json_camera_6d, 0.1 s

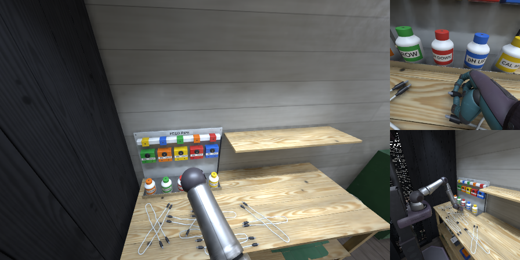R -21 527 932, -53 73 43, 8 -47 88, 0, tips 12 36 105, 21 56 109, 7 45 62, -10 43 56, -22 42 51. Base. Camera 929, 0 -88 -47
{"arm": {"position": [-0.021, 0.527, 0.932], "rotation": [-0.844, -0.502, -0.189, 0.080, -0.467, 0.880], "gripper": 0.000, "thumb": [0.012, 0.036, 0.105], "index": [0.021, 0.056, 0.109], "middle": [0.007, 0.045, 0.062], "ring": [-0.010, 0.043, 0.056], "little": [-0.022, 0.042, 0.051]}, "base": [0.000, 0.000, 0.000]}

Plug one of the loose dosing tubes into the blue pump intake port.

{"arm": {"position": [-0.021, 0.546, 0.942], "rotation": [-0.844, -0.502, -0.189, 0.080, -0.467, 0.881], "gripper": 0.000, "thumb": [0.018, 0.049, 0.098], "index": [0.022, 0.042, 0.100], "middle": [0.007, 0.045, 0.063], "ring": [-0.010, 0.043, 0.056], "little": [-0.022, 0.042, 0.051]}, "base": [0.000, 0.000, 0.000]}
